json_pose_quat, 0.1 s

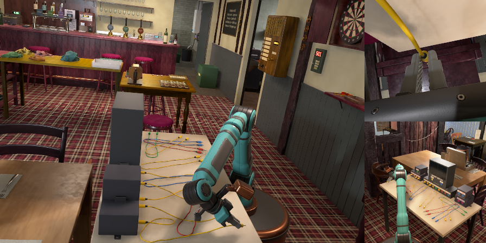R 473 662 46, -78 10 -61, -13 -99 0, 11. Camera 1056 1527 767, -32 -89 -32, -95 30 12
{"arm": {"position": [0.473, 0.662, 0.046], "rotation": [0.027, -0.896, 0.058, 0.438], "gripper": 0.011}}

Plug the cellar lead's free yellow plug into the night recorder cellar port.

{"arm": {"position": [0.490, 0.636, 0.074], "rotation": [0.067, -0.899, 0.154, 0.405], "gripper": 0.000}}
